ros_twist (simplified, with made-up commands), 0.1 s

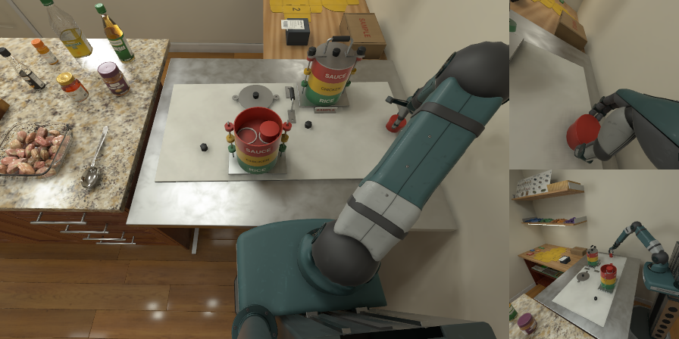R 549 -423 59, 0 0 -100, 74 -67 0, 56, tips 15 10 125, 24 80 125, 6 81 125. Base. Head -4 62. Camera 4 168 764, 46 -3 -88, -7 -100 0

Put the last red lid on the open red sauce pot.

twist: {linear: {x: -0.004, y: 0.005, z: 0.040}, angular: {x: 0.00, y: 0.00, z: 0.00}}
gripper: {position: 0.064}
thumb: {thumb_x: -0.001, thumb_y: -0.025, thumb_z: 0.000}
index: {index_x: 0.001, index_y: 0.033, index_z: 0.000}
middle: {middle_x: 0.000, middle_y: 0.028, middle_z: 0.001}
cmd_vel: {linear: {x: 0.000, y: 0.000}, angular: {z: 0.00}}
head: {pan: 0.00, tilt: 0.00}
